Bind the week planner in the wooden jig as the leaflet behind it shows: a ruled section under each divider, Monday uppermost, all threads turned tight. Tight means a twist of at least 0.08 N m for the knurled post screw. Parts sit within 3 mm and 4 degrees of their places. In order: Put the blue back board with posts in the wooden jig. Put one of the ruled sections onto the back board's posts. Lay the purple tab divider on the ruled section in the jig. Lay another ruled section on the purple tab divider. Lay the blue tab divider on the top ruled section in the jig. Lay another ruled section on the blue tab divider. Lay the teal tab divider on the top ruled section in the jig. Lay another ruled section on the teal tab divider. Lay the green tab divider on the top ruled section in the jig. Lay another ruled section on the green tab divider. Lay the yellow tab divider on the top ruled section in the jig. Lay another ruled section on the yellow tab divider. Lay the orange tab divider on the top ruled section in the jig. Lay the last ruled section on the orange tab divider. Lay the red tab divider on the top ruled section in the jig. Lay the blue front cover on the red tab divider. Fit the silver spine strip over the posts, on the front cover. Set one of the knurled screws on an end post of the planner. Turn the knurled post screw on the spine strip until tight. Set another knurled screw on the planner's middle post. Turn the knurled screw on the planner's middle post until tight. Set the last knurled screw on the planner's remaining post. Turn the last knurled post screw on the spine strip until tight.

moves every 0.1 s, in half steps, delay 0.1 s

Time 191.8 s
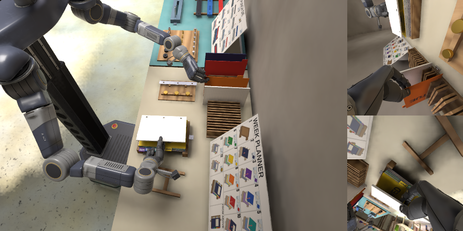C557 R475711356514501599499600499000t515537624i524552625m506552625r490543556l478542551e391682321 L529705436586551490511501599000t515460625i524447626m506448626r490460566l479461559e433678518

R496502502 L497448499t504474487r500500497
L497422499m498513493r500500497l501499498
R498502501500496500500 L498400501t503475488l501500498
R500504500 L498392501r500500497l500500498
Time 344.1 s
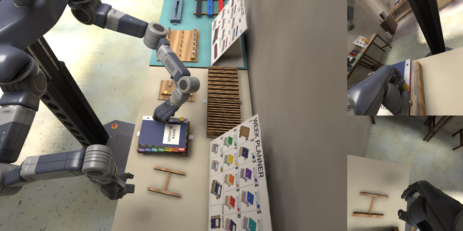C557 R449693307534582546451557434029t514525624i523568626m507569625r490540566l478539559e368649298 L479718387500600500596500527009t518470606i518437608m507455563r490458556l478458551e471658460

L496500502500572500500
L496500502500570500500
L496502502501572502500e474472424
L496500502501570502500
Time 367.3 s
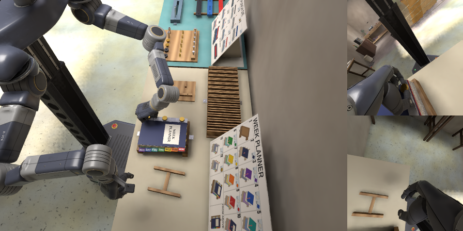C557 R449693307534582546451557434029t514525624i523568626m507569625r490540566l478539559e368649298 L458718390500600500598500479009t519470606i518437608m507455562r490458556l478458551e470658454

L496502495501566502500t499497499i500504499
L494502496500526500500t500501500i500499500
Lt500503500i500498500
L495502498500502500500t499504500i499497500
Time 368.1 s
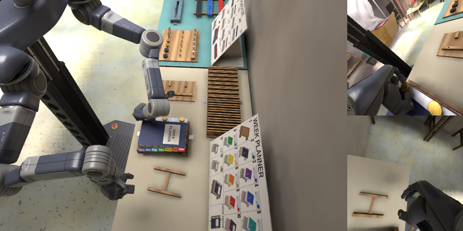C557 R449693307534582546451557435029t514525624i523568626m507569625r490540566l478539559e368649298 L458718389500600500576500435015t519474606i517433608m507455562r490457556l478458551e468653442

L499498503500480500500m500501504r500502504l500501503
L499498503500440500500t499500500m500501506r500501504e511514539
L499500503500408500500m500500506r500502504l501502506
L502498504500396500500m500500506r500501505e511534587
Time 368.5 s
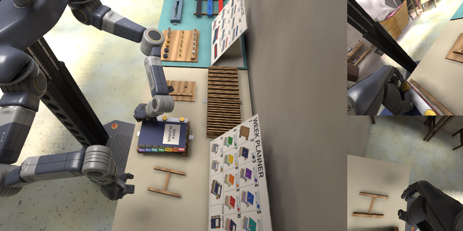C557 R449693307534582546451558435029t514525624i523568626m507569625r490540566l478539559e368649298 L458718389500600500591500460015t518474606i517433608m507456567r490459559l478459554e469655446

L500498504498394501500t499500500m500501505l500500503
L499498503498396501500m500501504r500499503l500500502e495538604
L499500503500396500500r500500502l500500502
L499500503500396500500r500500502
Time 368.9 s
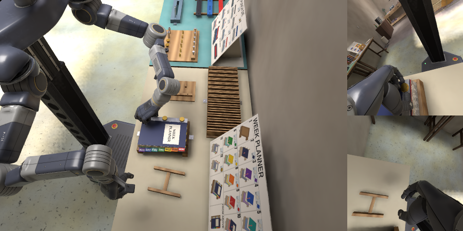C557 R449693307534582546451557434029t514525624i523568626m507569625r490540566l478539559e368650298 L459718389500600500593500537014t517474606i517433608m507456573r490459564l478460558e469663467

L499498503497396499500m500500501e467534592
L499498503497396499500
L498500505500398500500
L497500503501402502500
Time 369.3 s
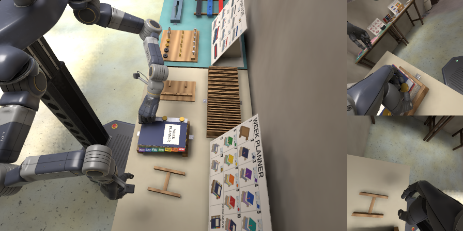C557 R449693307534582546451557434029t514525624i523568626m507569625r490540566l478539559e368649298 L459718389500600500540499592014t517474606i517433608m507457574r490460566l478460559e463670486

L496498502498404501500
L498498501499400498500
L499498503500396500500
L499500503500396500500
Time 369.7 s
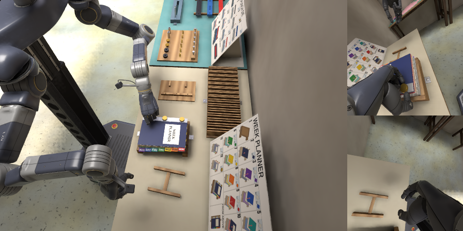C557 R449693307534582546451557434029t514525624i523568626m507569625r490540566l478539559e368649298 L459718389500600500468500595014t517474606i517433608m507456574r490460566l478460559e452680492

L500500504502396499500t500495500i501505500e447556432
L500502504502394499500
L497502503502406499500i501505500e485520419
L497502503504446498500t500500499i500502499
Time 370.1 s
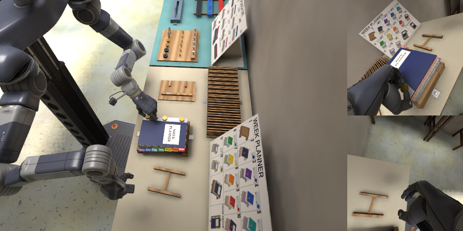C557 R449693307534582546451557434029t514525624i523568626m507569625r490540566l478539559e368649298 L459718389499600498411500545009t517471607i518437608m507456574r490460566l478460559e440693479

L500502504504496498500t501494497i501507496m500500498r500500498l501500499
L501502506502550499500t501489495i502512493m500500497r500500497l501500497
L498502505502588499500t501490496i502509495m500500497e515482575
L500502504502602499500t500489496i502511495m500500497r500500497l500500498
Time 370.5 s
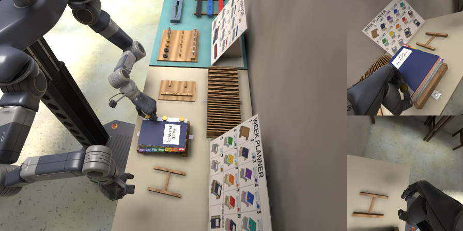C557 R449693307534582546451558434029t514525624i523568626m507569625r490540566l478539559e369649298 L459718389500600500416500554008t518470606i518437607m507456572r490460563l479460557e439693477

L499502503500606500500t500489495i502512494m500500497r500500497l500500498
L499502503501606502500t500487494i502514493m500500497l500500498
L499504503501606502500m500500497r500500497l501499498
L501504502500602500500t500488495i503513494m500500497l500499498
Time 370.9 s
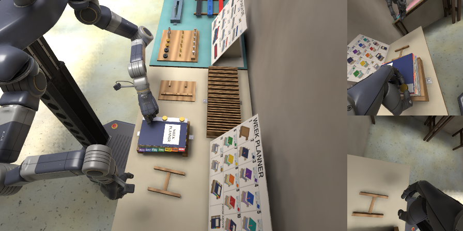C557 R449693307534582546451557434029t514525624i523568626m507569625r490540566l478539559e368649298 L458718389500600501479499598008t519470606i518437608m507456568r491460560l479460555e450683491

L501504502500600500500m500500497r499499497l500499498
L502504499500602500500t499489495m500500497l500500498
L500504500499606503500i501512494l500499498
L499504498499606503500m500499498r500499499
